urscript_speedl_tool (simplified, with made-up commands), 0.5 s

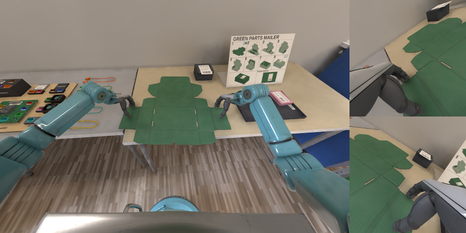R 251 494 431, -21 97 -11, -2 11 99, 74, tips 15 3 125, 21 91 126, 4 92 125. L -247 494 434, 21 97 -11, -3 -10 -99, 74, tips 15 -3 125, 21 -91 126, 4 -92 125. Base. Head 0 52. Camera 1316, 0 79 62, 100 0 0

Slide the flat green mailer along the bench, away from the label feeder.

right: speedl(in_tool([0.000, 0.000, 0.000, 0.00, 0.00, 0.00]), a=5)
right: rq_move(65)
right: set_thumb([0.000, 0.000, 0.000])
right: set_index([0.000, 0.000, 0.000])
right: set_middle([0.000, 0.000, 0.000])
left: speedl(in_tool([0.000, 0.000, 0.000, 0.00, 0.00, 0.00]), a=5)
left: rq_move(63)
left: set_thumb([0.000, 0.000, 0.000])
left: set_index([0.000, 0.000, 0.000])
left: set_middle([0.000, 0.002, -0.001])
set_base([-0.114, -0.205, 0.215])
set_head([0.00, 0.00])
